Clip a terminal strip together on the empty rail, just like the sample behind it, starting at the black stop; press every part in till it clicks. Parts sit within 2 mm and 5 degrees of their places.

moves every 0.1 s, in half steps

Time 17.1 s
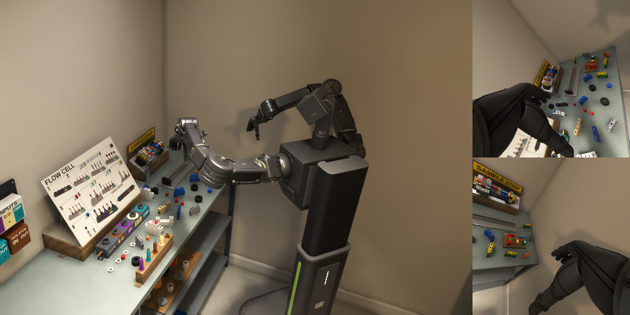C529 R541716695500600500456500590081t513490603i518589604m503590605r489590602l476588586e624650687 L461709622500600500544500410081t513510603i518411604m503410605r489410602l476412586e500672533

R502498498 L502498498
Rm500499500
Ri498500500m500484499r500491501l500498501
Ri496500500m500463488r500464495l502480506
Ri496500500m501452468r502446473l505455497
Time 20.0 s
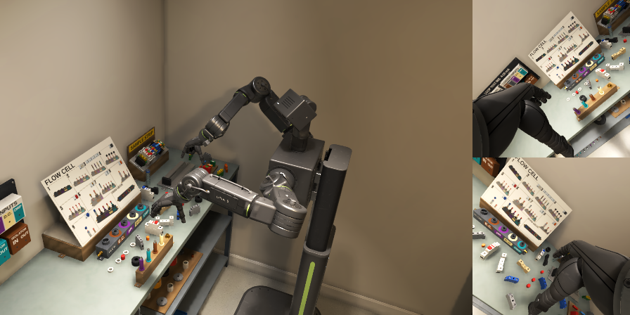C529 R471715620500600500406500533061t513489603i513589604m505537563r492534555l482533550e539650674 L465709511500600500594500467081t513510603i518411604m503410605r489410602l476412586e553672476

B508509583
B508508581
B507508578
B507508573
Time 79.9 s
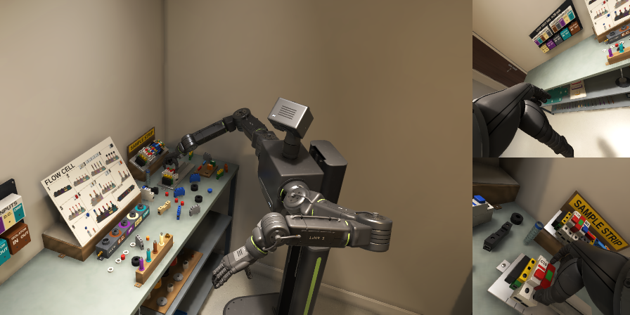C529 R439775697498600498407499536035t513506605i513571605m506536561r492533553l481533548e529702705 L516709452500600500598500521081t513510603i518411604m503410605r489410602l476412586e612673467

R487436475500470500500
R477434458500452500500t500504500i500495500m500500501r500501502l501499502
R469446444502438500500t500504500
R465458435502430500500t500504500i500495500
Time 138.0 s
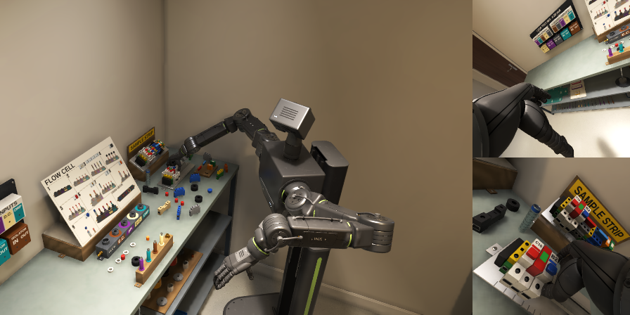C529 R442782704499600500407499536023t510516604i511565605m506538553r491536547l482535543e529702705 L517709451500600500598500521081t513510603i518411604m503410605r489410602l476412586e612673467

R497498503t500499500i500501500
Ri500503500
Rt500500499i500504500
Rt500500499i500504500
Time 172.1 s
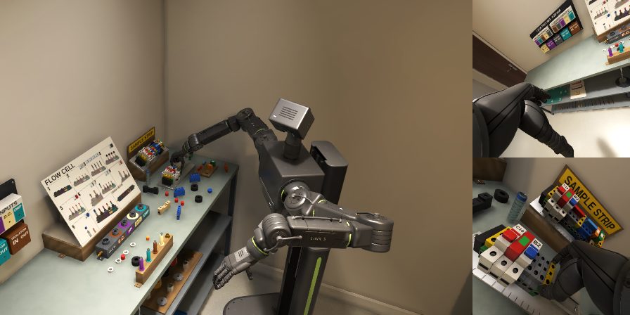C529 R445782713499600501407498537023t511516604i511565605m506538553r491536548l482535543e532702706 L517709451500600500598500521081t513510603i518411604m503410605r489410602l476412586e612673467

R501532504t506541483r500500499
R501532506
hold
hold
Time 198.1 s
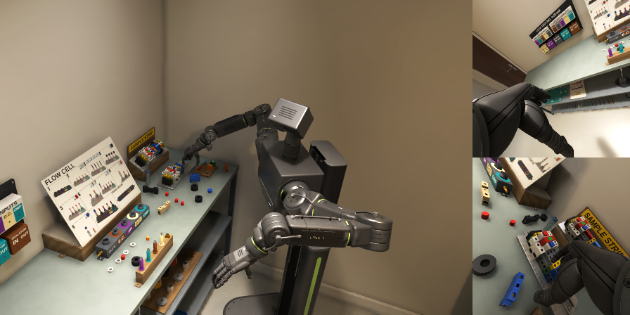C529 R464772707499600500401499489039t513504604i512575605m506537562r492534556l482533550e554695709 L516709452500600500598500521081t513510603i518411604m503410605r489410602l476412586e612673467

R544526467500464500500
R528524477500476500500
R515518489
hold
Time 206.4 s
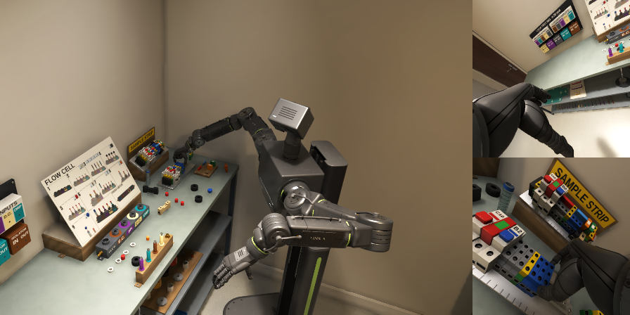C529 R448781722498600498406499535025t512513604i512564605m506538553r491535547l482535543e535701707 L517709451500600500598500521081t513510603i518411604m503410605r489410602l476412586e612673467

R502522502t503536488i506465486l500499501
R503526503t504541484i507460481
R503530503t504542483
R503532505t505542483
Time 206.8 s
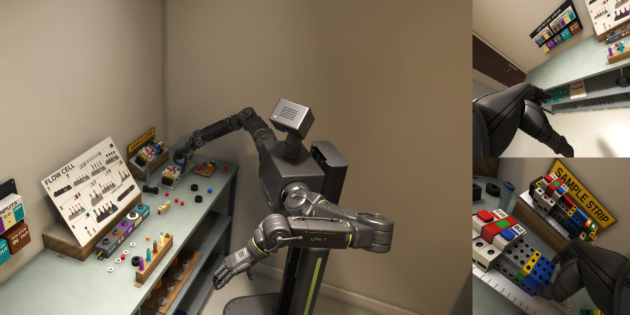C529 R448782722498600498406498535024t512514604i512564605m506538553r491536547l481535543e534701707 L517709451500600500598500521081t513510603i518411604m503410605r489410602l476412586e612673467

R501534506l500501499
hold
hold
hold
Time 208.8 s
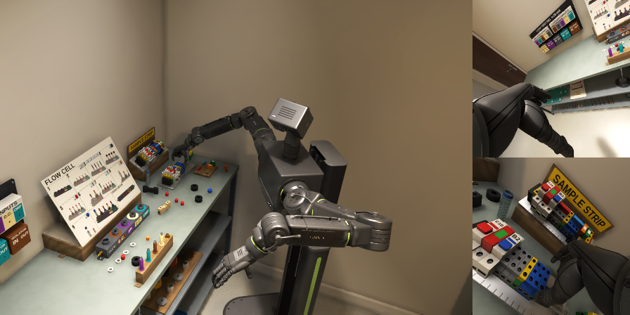C529 R447776721499600498406499534041t512502604i512576605m506536562r492533554l482533547e536700707 L516709452500600500598500521081t513510603i518411604m503410605r489410602l476412586e612673467

R458422423500492500500t500485499i500515499l500500501
R444434400502490500500l500500501
R433452385502488500500l500500501
R429468378502486498500l500500501
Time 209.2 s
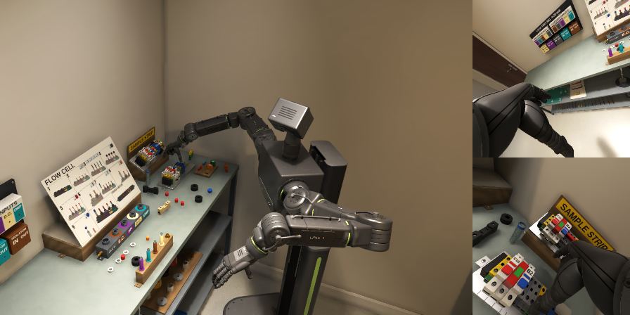C529 R438766705499600499404499529060t512490603i512589604m506536562r492533556l481533548e534700707 L516709452500600500598500521081t513510603i518411604m503410605r489410602l476412586e612673467

R426484373500486498500l501499502
R427498369500486498500l501500501
R428512371500486500500e412522462
R432528374500486500500e413520456
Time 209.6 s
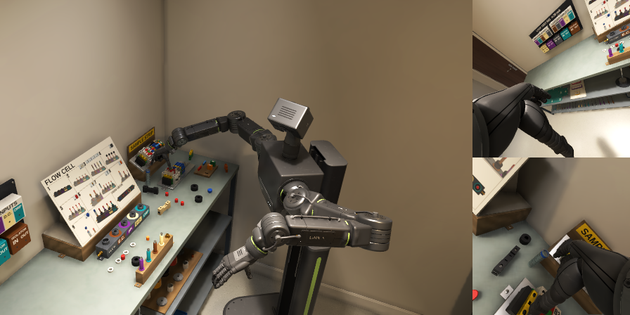C529 R426766685500600499402500521060t512489603i512589604m506536562r492533556l482533550e521704702 L516709452500600500598500521081t513510603i518411604m503410605r489410602l476412586e612673467

R438546390502488500500e415524450
R450560409502490500500
R467564437
R483558464500496502500
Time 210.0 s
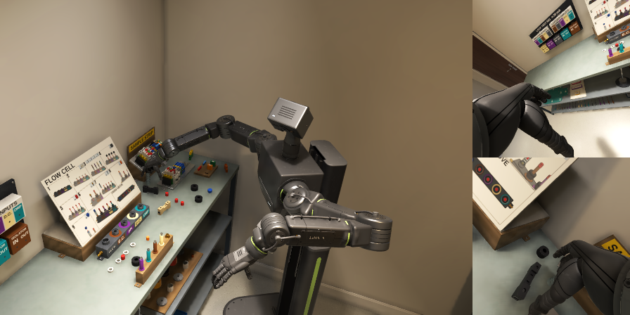C529 R418775671501600500401501516060t512489603i512589604m506536562r492533556l482533550e509708695 L516709451500600500598500521081t513510603i518411604m503410605r489410602l476412586e612672467

R493540484
hold
hold
hold
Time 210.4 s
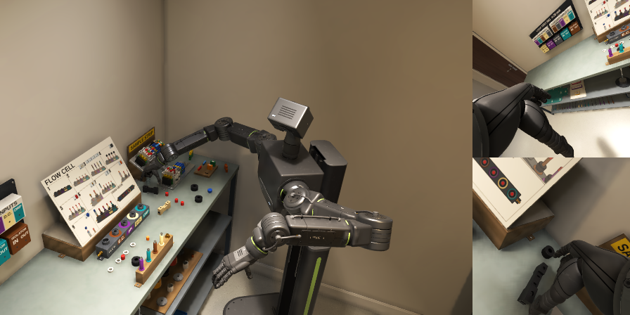C529 R417779669500600500401500516060t512489603i512589604m506536562r492533556l482533550e507710693 L516709452500600500598500521081t513510603i518411604m503410605r489410602l476412586e613672468

hold
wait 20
R502506500500498500500
R502514500
R502526500
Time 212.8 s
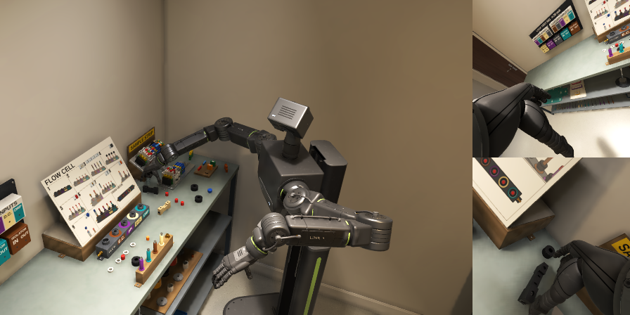C529 R417780670500600500401500515060t512489603i512589604m506536562r492533556l482533550e507710693 L516709452500600500598500521081t513510603i518411604m503410605r489410602l476412586e612672467

R502532500
R502536500500498500500
R502536500
R502530500
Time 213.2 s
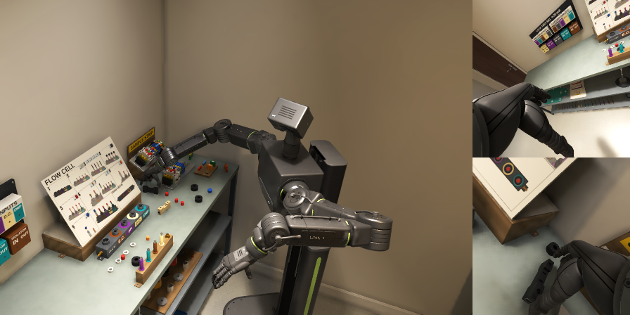C529 R417785670500600500401500514060t512489603i512589604m506536562r492533556l482533550e506713691 L516709452500600500598500521081t513510603i518411604m503410605r489410602l476412586e612672467

R502522500t500508502i500493502
Rt500510502i500491502
R502506500t500509501i500492501
R502502500t500502501i500498501
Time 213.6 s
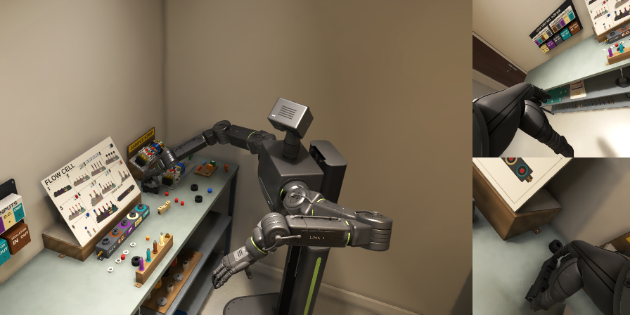C529 R417788670500600500401500514052t512495604i512584605m506536562r492533556l482533550e505714691 L516709452500600500598500521081t513510603i518411604m503410605r489410602l476412586e612672467

Rt500508502i500492502r500501499
Rt501516502i501484503m500500497r500500497l500500498
Rt501521501i501479502
Rt501520501
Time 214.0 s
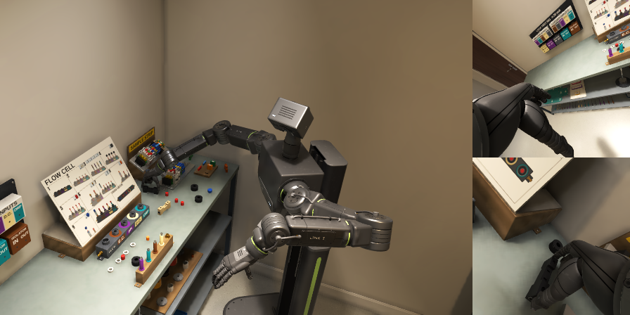C529 R417788670500600500401500514050t513496605i513582606m506536559r492533553l482533548e505714691 L516709451500600500598500521081t513510603i518411604m503410605r489410602l476412586e612672467

Rm500500497r500500498l501500498
Rr500500498
Rm500500497r500500498l501500498
R502490500
R502474500m500500497r500500498l500500498
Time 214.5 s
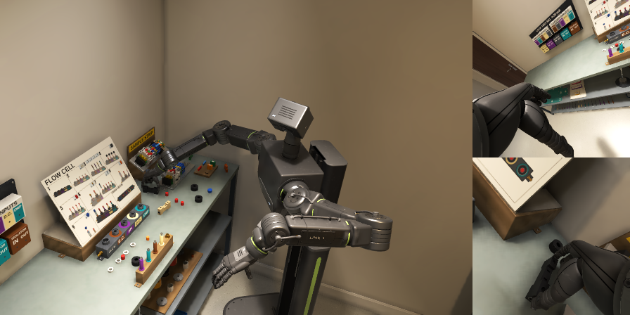C529 R417788670500600500401500514050t513496604i513582606m506536556r492533551l483533546e505714691 L516709451500600500598500521081t513510603i518411604m503410605r489410602l476412586e612672467

R502446502
R505416505
R511394515500502500500m500501499r500501498l500501499
R518378529500504500500
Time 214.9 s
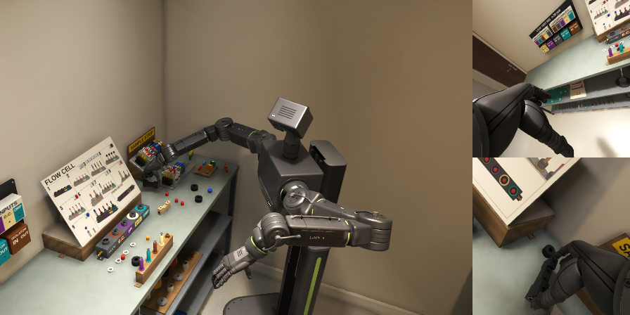C529 R418780670500600500401500514050t513496604i513582606m506537554r492533550l482533544e508710694 L516709452500600500598500521081t513510603i518411604m503410605r489410602l476412586e613672468

R530382550
R541392573500506500500
R553412592500508500500
R563430606498510500500
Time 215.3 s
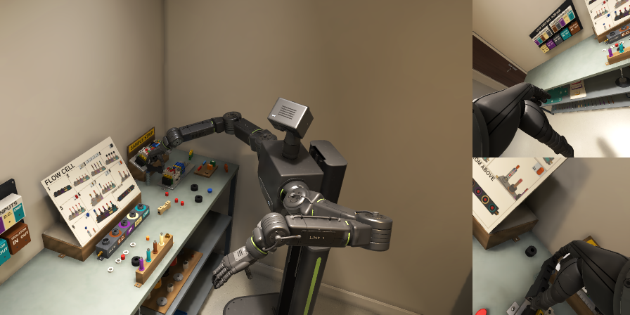C529 R422762678500600500401500517051t513496604i513582606m506537553r492534548l482534544e517704700 L516709451500600500598500521081t513510603i518411604m503410605r489410602l476412586e612672467

R569450616498512498500
R569468622500512498500
R571484624500512500500
R571498624500512500500e575486523
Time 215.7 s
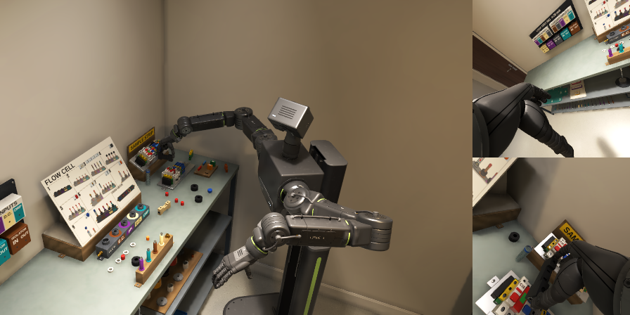C529 R434754699500600500403500524051t513496604i513582606m506537553r492534548l482534544e530699706 L516709452500600500598500521081t513510603i518411604m503410605r489410602l476412586e612672467

R571514624500512500500e567490519
R572530620500512500500e558494515
R566552611500512500500e543496509
R558576599502510500500
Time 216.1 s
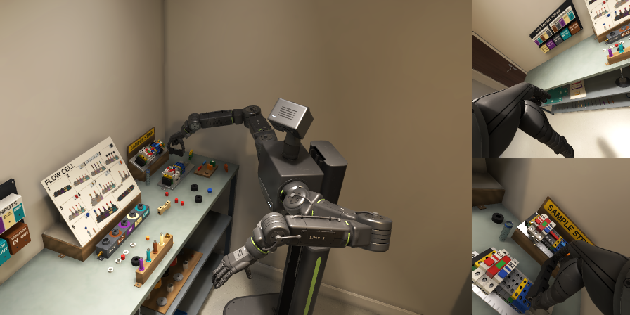C529 R444758718500600499405500530051t513496604i513582606m506537553r492534548l482534544e540698708 L516709452500600500598500521081t513510603i518411604m503410605r489410602l476412586e612673467

R544594577502508498500
R532606552
R518600529
R510582512
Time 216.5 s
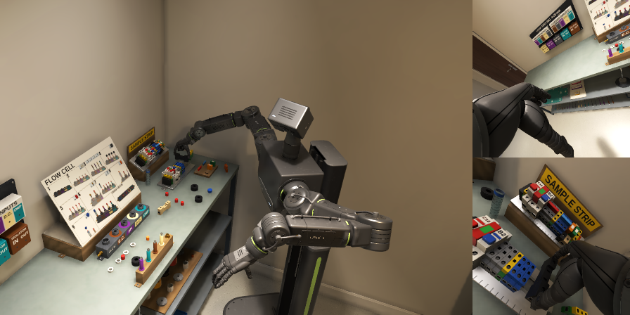C529 R450772728501600500406501533051t513496604i513582606m506537553r492534548l482534544e539699708 L516709452500600500598500521081t513510603i518411604m503410605r489410602l476412586e612673467

R505556505
R504530501
Rt499520502m500500499r500501499l500501499
hold
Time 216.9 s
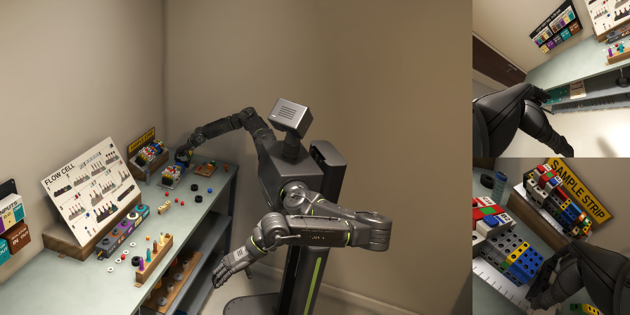C529 R451781729501600500406501533051t513496604i513582606m506537553r492534548l482535543e536701707 L516709452500600500598500521081t513510603i518411604m503410605r489410602l476412586e612673467

hold
R500498500500500502500
Rt501520502r499501499
hold
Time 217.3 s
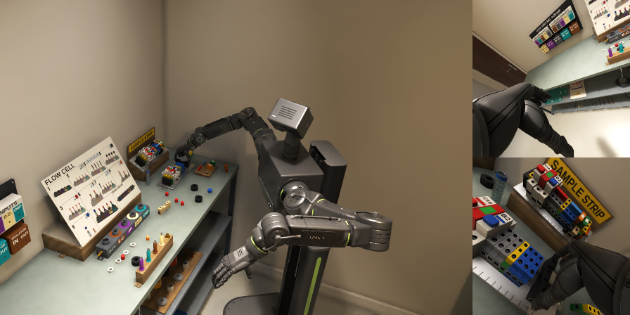C529 R450781729500600500406500533051t512496605i513582606m506537552r492535547l482535543e536701707 L516709452500600500598500521081t513510603i518411604m503410605r489410602l476412586e612673467

hold
hold
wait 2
R501502494500504500500
R499506487498506500500
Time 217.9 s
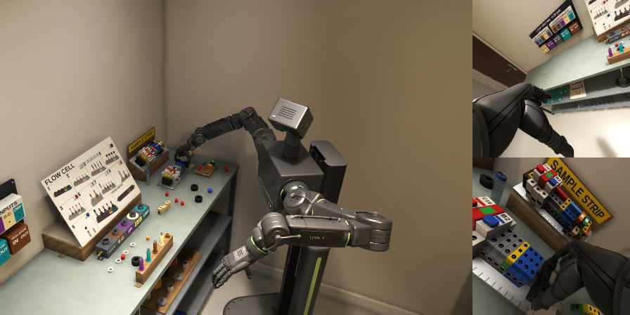C529 R450781729500600500406500534051t512496605i513582606m506537552r491536547l482535543e536701707 L516709452500600500598500521081t513510603i518411604m503410605r489410602l476412586e612673467

R498510483t502520502r500501500
R496510483
R497508485
R496506489
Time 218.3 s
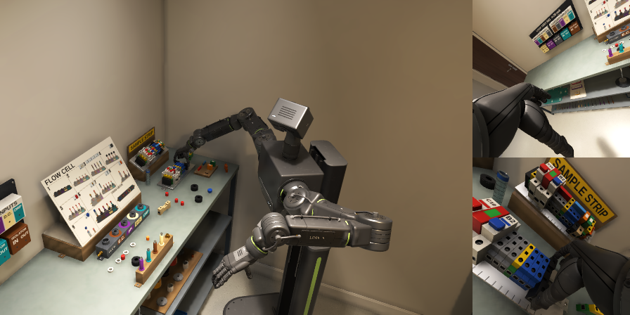C529 R450783726500600499407501536051t513496605i513582606m506537552r491536547l482535543e535701707 L516709452500600500598500521081t513510603i518411604m503410605r489410602l476412586e612673467

R500508492
R501510496
R502512498
R502512500
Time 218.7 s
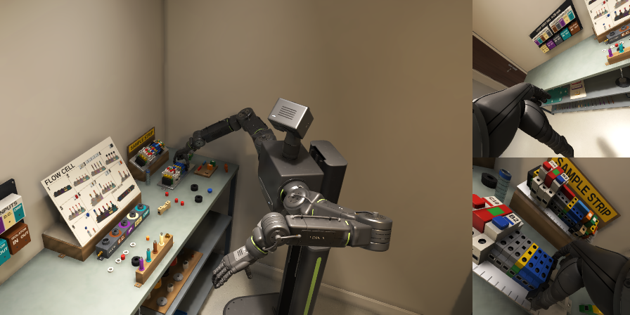C529 R449785726500600499407501536051t512496605i513582606m506537552r491536547l482535543e534702707 L516709452500600500598500521081t513510603i518411604m503410605r489410602l476412586e612673467

hold
R502508500
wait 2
R502514500t503525501i501476502m500500501
R502522502t503540497i502462498r500500501
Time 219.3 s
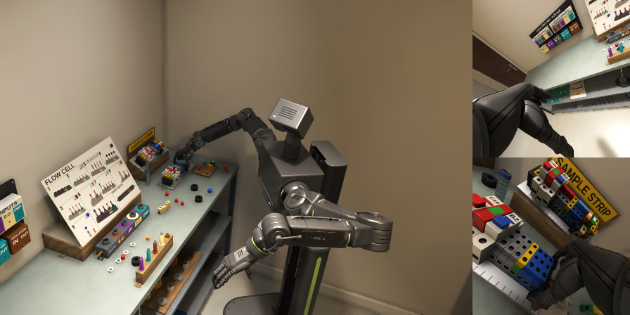C529 R449785725500600499407500536051t512496605i512582606m506537552r491536547l482535543e533702707 L517709451500600500598500521081t513510603i518411604m503410605r489410602l476412586e612673467

R503528503500500500500t504547495i503455495
R503532505t504547494i504453494
R503536505t503546493r500500499
R501536506t503546493m500500499
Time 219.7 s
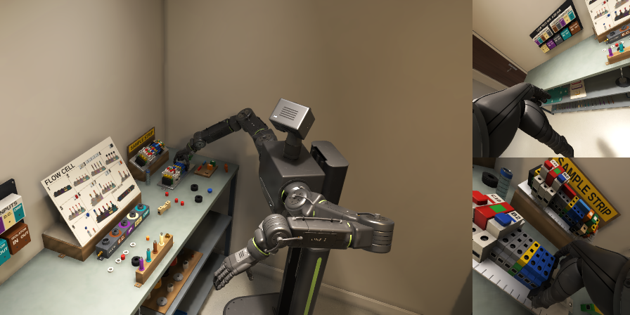C529 R450786725499600500407499536049t512499605i512583605m506537553r491536548l482535543e533702706 L517709451500600501598500521081t513510603i518411604m503410605r489410602l476412586e612673467

hold
R499534506
R499534506
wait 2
R499518506
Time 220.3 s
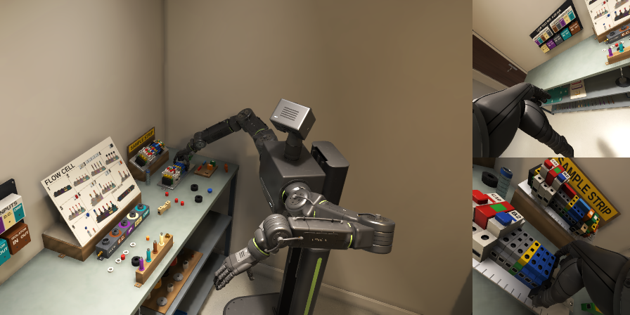C529 R450786725499600499407499536049t512499605i512584605m506537552r491536547l482535543e532703706 L517709451500600500598500521081t513510603i518411604m503410605r489410602l476412586e612673467

R497504503t502534498i502463500
R495500503t500511501i500487502
R497498503t500499500i500501500
R500498502i500502500
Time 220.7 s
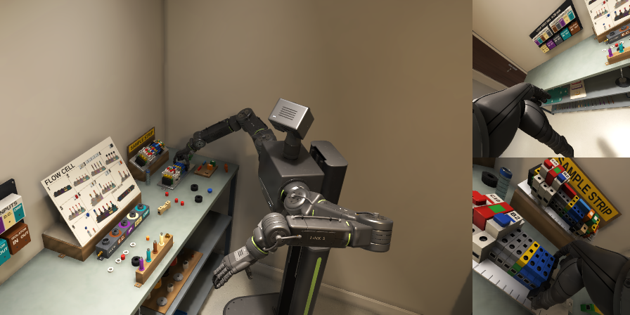C529 R450786726500600499407500536052t513496604i512583605m506537552r491536547l482535543e533702707 L516709452500600500598500521081t513510603i518411604m503410605r489410602l476412586e612673467

Rt500501501i500503500
Rt499501501i500502500
R500498500t499497500i500504499m500500502r500499501l500499501
Rt500496499i501504499m500499505
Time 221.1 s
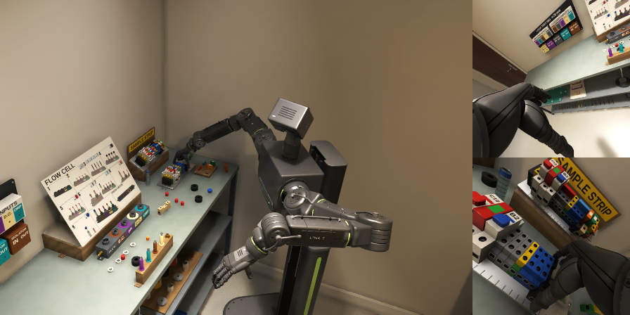C529 R450785726500600499407500536057t512493604i512588604m506537553r491536547l482535543e534702707 L516709452500600500598500521081t513510603i518411604m503410605r489410602l476412586e612673467

Rt500496499i501502500m500499507r500498505l500498504
Rm500499506r500499504l500499503
R502496500t500499500i500498501m500500505l501499505
R502480498r500500502
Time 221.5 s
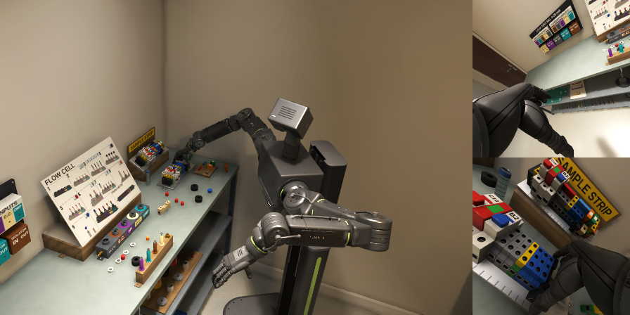C529 R449786726500600499407500536060t512490603i513588604m506536559r492534551l482533546e533702707 L516709452500600500598500521081t513510603i518411604m503410605r489410602l476412586e612673467

R501462494500498500500i500501500l501500503
R499440477500490500500r500500502
R498428454500480500500m499500501
R495430421500464500500r500500502l500500501
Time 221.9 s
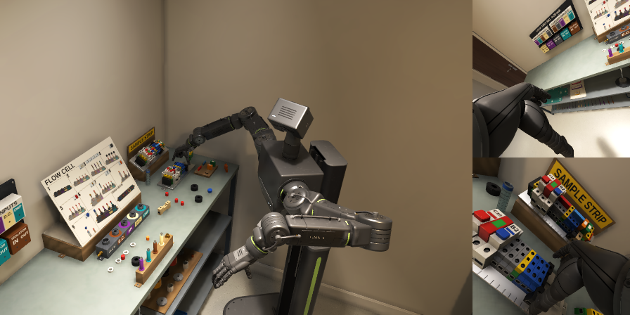C529 R449779724500600499406500533060t512490603i513588604m506536562r492534553l482533549e537700707 L516709452500600500598500521081t513510603i518411604m503410605r489410602l476412586e612673467

R491438393500452500500
R489454373500444500500
R487466364500440500500r500500501
R486476358498438500500
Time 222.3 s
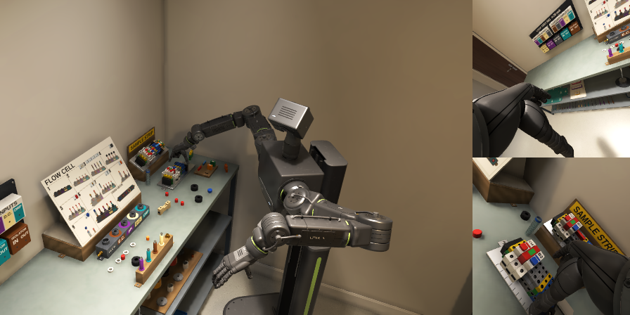C529 R447769705500600500400500505060t512490603i513588604m505536562r492534555l482533550e540698708 L516709452500600500598500521081t513510603i518411604m503410605r489410602l476412586e612673467

R486482358498436500500
R487488356498434500500
R487492356500434500500
R487496356500436500500
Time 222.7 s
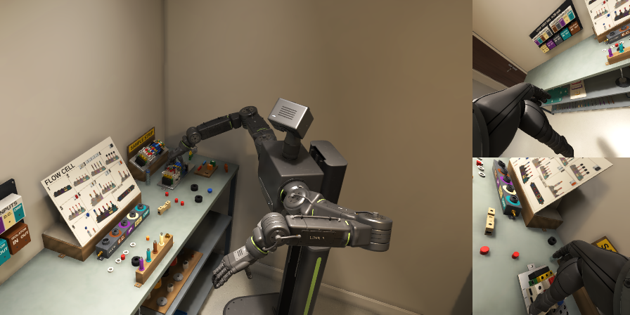C529 R445767683501600500405501470060t512490603i513588604m505536562r492534555l482533550e535699707 L516709452500600500598500521081t513510603i518411604m503410605r489410602l476412586e612673467

R487500356498436500500
R486504358498436500500
R488508358498436502500e424518473
R488514358500436502500e419518466
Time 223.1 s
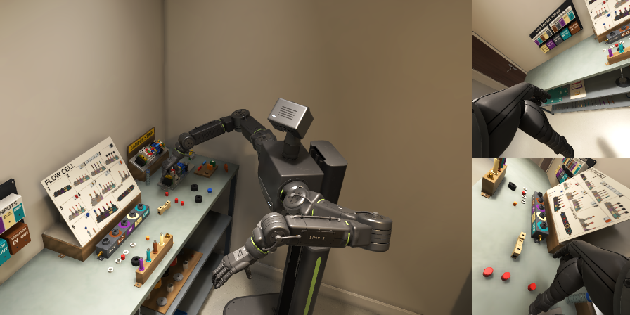C529 R443767663501600500418501442060t512490603i513588604m505536562r492534555l482533550e525703704 L516709452500600500598500521081t513510603i518411604m503410605r489410602l476412586e612673467

R487520362500438502500e415516459
R490532377500444500500e416526453
R492542396500454500500e424526453
R495550429498468500500
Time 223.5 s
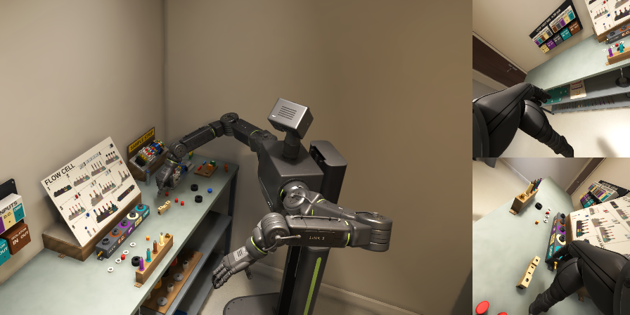C529 R441772639500600501444501417060t512490603i513588604m505536562r492534555l482533550e512706697 L516709451500600500598500521081t513510603i518411604m503410605r489410602l476412586e612673467

R498548461
R501534484
hold
hold
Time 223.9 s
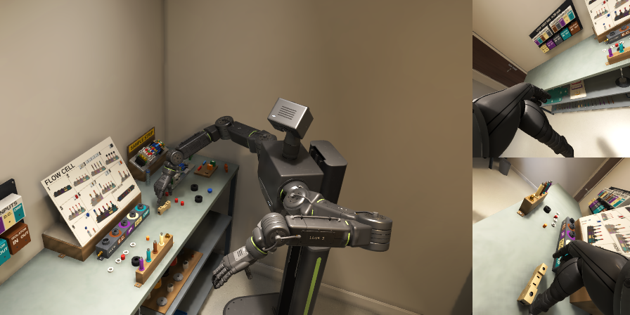C529 R440779634501600500451500413060t512490603i513588604m505536562r492534555l482533550e508709694 L516709452500600500598500521081t513510603i518411604m503410605r489410602l476412586e612673467

R502502500
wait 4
R502498502
hold
hold
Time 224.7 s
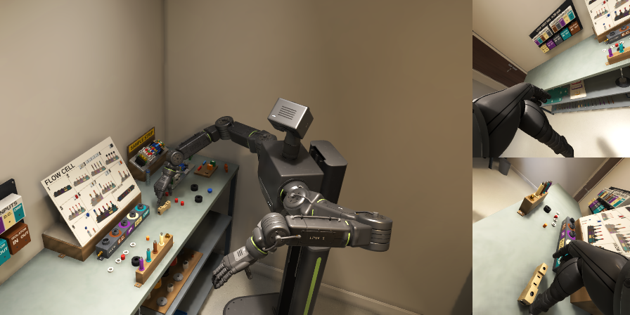C529 R440779634500600500451500413060t512490603i513588604m505536562r492534555l482533550e508709694 L516709451500600500598500521081t513510603i518411604m503410605r489410602l476412586e612673467

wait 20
R502508502
R502516502
R502526502502500502500
R502532502
